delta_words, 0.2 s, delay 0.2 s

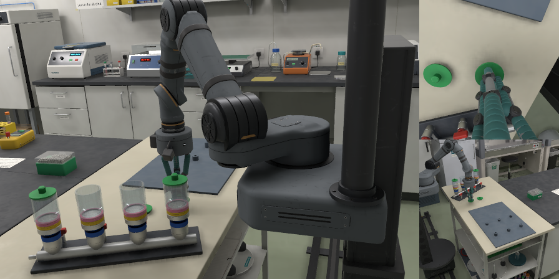R -118 514 1069, 0 100 0, 81 0 59, 14. Base. Camera 564, -2 31 95, 100 6 0

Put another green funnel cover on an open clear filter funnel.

R left 8 up 18 near 11 tipaway 0 close 6 B500500500
